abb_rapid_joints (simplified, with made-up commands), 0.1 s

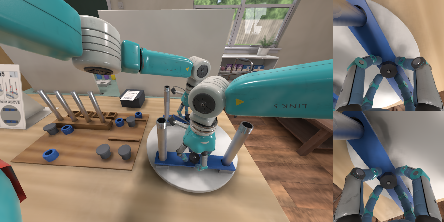R joints 74 -1 -94 67 -104 68 -46, 365 77 852, 0 0 -100, 67 -75 0, 40, tips 0 -27 123, 27 0 123, 0 27 123, -27 0 123. L joints 57 21 -59 53 -120 79 82, 542 170 852, 0 1 -100, 73 69 0, 39, tips 0 26 123, 26 0 123, 0 -27 123, -26 0 123. Torso joints 564. Base. Head 32 36. Camera 150 46 1174, 69 43 -59, 53 -85 0
T_ROB_R: MoveAbsJ [73.8,-0.8,-93.7,66.7,-103.7,68.2,-46.1], v10, fine, tool0;
T_ROB_R: g_MoveTo 40.2;
T_ROB_R: Set_thumb [0.0,-26.9,122.9];
T_ROB_R: Set_index [26.8,0.0,123.0];
T_ROB_R: Set_middle [0.0,26.7,123.3];
T_ROB_R: Set_ring [-26.7,0.0,123.0];
T_ROB_L: MoveAbsJ [56.7,21.0,-58.6,53.2,-119.9,79.0,82.1], v10, fine, tool0;
T_ROB_L: g_MoveTo 39.4;
T_ROB_L: Set_thumb [0.0,26.1,122.7];
T_ROB_L: Set_index [26.3,0.0,123.1];
T_ROB_L: Set_middle [0.0,-26.7,123.0];
T_ROB_L: Set_ring [-26.4,0.0,123.3];
Set_torso [564.1];
Set_base [0.0,0.0,0.0];
Set_head [32.0,36.0];

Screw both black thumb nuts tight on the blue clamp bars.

T_ROB_R: MoveAbsJ [73.7,-0.8,-93.7,66.7,-103.7,68.2,-45.7], v10, fine, tool0;
T_ROB_R: g_MoveTo 31.4;
T_ROB_R: Set_thumb [0.0,-22.9,122.9];
T_ROB_R: Set_index [21.8,0.0,123.0];
T_ROB_R: Set_middle [0.0,21.7,123.3];
T_ROB_R: Set_ring [-21.7,0.0,123.0];
T_ROB_L: MoveAbsJ [56.9,20.9,-58.6,52.8,-119.7,78.9,81.4], v20, fine, tool0;
T_ROB_L: g_MoveTo 30.6;
T_ROB_L: Set_thumb [0.0,22.1,122.7];
T_ROB_L: Set_index [21.3,0.0,123.1];
T_ROB_L: Set_middle [0.0,-21.7,123.0];
T_ROB_L: Set_ring [-21.4,0.0,123.3];
